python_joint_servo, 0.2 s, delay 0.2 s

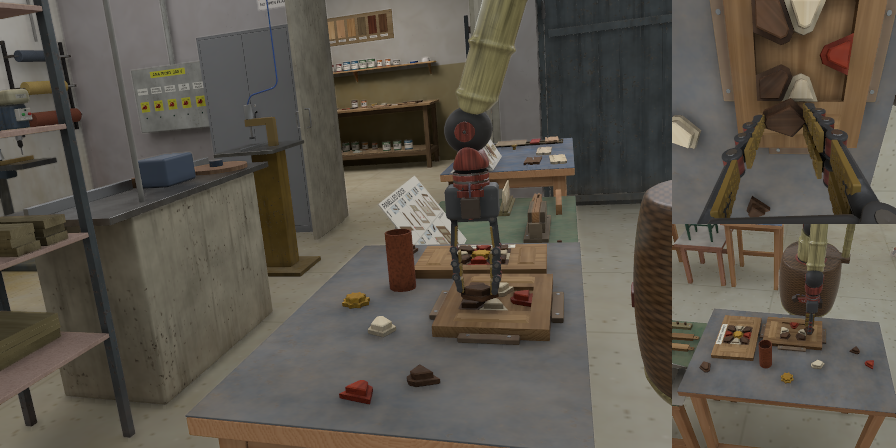R joints -8 12 42 106 3 19 -94, 460 68 84, 0 1 -100, -99 -16 0, 48. Torso joints 312. Base. Camera 171 1156 469, 45 -86 -22, -89 -44 -11
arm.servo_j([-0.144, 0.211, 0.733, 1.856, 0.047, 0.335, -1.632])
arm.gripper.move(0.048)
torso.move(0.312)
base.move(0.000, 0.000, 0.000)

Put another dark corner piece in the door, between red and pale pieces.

arm.servo_j([0.076, 0.155, 0.774, 1.940, 0.014, 0.275, -2.389])
arm.gripper.move(0.041)
